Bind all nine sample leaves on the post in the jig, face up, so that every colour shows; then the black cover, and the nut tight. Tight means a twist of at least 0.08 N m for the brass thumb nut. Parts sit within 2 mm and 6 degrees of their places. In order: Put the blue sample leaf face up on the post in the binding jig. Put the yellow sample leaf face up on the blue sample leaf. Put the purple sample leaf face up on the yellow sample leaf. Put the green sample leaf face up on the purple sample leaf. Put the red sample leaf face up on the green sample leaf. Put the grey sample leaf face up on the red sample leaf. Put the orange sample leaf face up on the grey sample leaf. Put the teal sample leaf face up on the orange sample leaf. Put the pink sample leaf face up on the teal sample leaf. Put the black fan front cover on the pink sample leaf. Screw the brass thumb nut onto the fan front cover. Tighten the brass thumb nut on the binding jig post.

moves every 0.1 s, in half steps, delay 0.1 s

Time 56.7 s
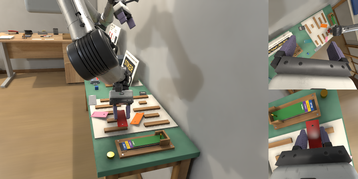C525 R497598400520577439405499468039e478521358 L494518510546574450456470415094e441527594

R557494470500424500500
R555496471500422500500
R554498474500422500500
R553498475500424500500
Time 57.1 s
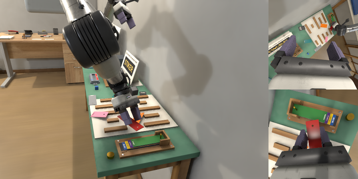C525 R509597394549577458436499423039e478510351 L494518509546574450456470415094e441527594

R553500475501424502500
R552502473501422502500
R550502474503422501500
R547502477503426501500
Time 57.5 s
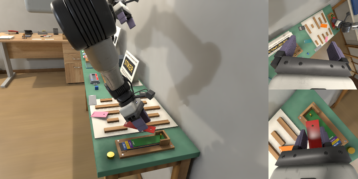C525 R521597388563577494492499400039e476498344 L494518509546574450456470415094e441527594

R546502479503430501500
R536502483501444502500
R524502486501460502500
R510502494501480502500
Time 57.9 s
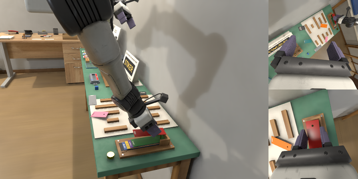C525 R527598385561578516527499404039e475493341 L494518509546574450456470415094e441527594

hold
R501500502
hold
hold
R500504500501498502500
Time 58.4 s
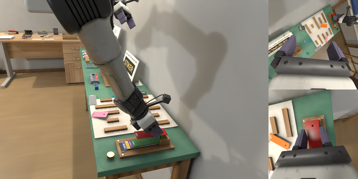C525 R527598385560578518529500404039e475492341 L494519509546574450456470415094e441527594

R498510501500498504500
R498512501
R500512500
R500510496
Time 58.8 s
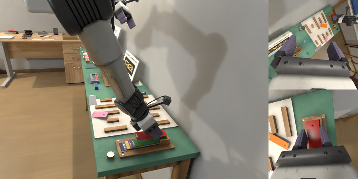C525 R527600385558579519530501405039e475494342 L494518510546574450456470415094e441527594

R500508496
R498504501
R498504504
R499502503
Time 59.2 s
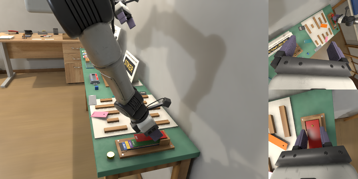C525 R527601385558579519530501405039e475494342 L494518509546574450456470415094e441527594

R504502500
R502502499
R497502499
R497502502
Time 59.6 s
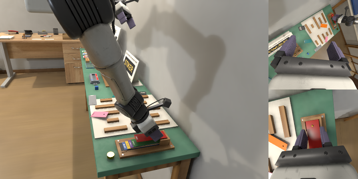C525 R527601385558579519530501405039e475495342 L494518509546574450456470415094e441527594

R501502502
R503508501
R502516499498500501500e510508508
R499516498499500505500
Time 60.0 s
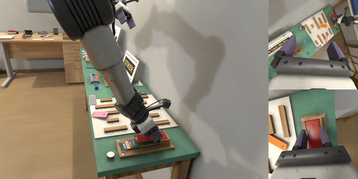C525 R527603385558579518530500405039e476496343 L494518509546574450456470415094e441527594

R500510500498500508515
R500506500497500507513
hold
hold
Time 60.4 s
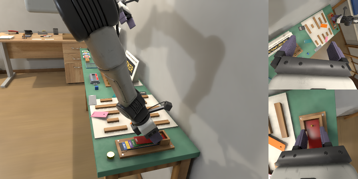C525 R527605385555582517530500405039e478496344 L494519509546574450456470415094e441527594

hold
hold
hold
hold
R496482505501502502500
